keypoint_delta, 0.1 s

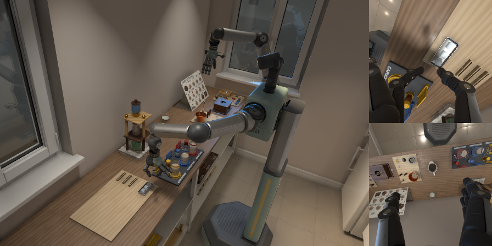R 243 636 1826, 0 100 0, -51 0 -86, 126, tips 0 -75 145, 23 74 147, 0 74 147, -23 74 147. L -87 1081 1171, 1 100 -2, -100 1 -2, 26, tips 0 23 145, 23 -103 129, 0 -21 146, -23 -102 129. Base. Camera 1198, 5 52 85, 100 -9 0

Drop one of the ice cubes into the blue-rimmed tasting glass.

R500500500r500500500 L491520505494501513501501491t500500500i500500500m500500500r500500500 B500500500
